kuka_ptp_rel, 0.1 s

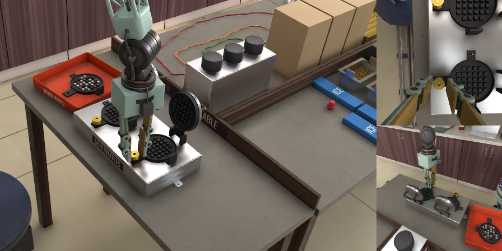R joints -19 43 119 0 18 -141, 658 211 41, 0 0 -100, 36 93 0, 37. Torso joints 158. Base. Camera 1351 -632 1045, -41 66 -63, 80 60 10

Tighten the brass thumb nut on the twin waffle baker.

PTP_REL {A1 0.01, A2 0.01, A3 -0.06, A4 -0.01, A5 0.06, A6 -8.73}
